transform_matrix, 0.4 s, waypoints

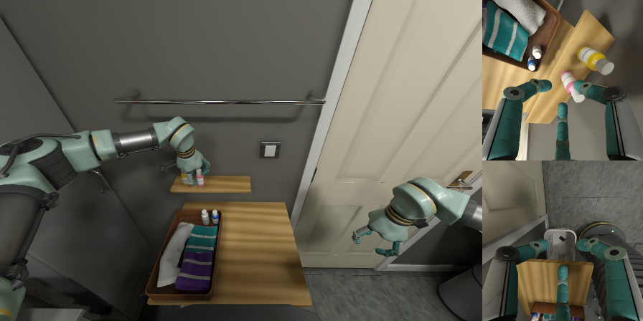R 398 -425 182, 9 0 -100, -86 51 -8, 51, tips 0 -34 147, 29 17 146, -29 17 147. L 618 181 277, 30 0 -95, 49 86 15, 41, tips 0 29 146, 25 -14 146, -25 -14 146. Base. Head 0 35. Camera 115 -2 708, 82 0 -58, 0 -100 0
right matrix: -0.508 -0.857 0.091 0.398 -0.860 0.510 -0.002 -0.425 -0.044 -0.079 -0.996 0.182; gripper: 0.051; thumb: 0.000 -0.034 0.147; index: 0.029 0.017 0.146; middle: -0.029 0.017 0.147
left matrix: -0.819 0.487 0.304 0.618 0.511 0.860 -0.003 0.181 -0.263 0.153 -0.953 0.277; gripper: 0.041; thumb: 0.000 0.029 0.146; index: 0.025 -0.014 0.146; middle: -0.025 -0.014 0.146
base: 0.000 0.000 0.000
head: 0.000 0.610

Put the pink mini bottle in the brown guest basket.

right matrix: -0.508 -0.857 0.091 0.397 -0.860 0.510 -0.002 -0.424 -0.045 -0.080 -0.996 0.183; gripper: 0.052; middle: -0.029 0.017 0.146
left matrix: -0.817 0.486 0.309 0.662 0.511 0.860 -0.002 0.181 -0.266 0.156 -0.951 0.269; middle: -0.024 -0.014 0.146
head: -0.002 0.610
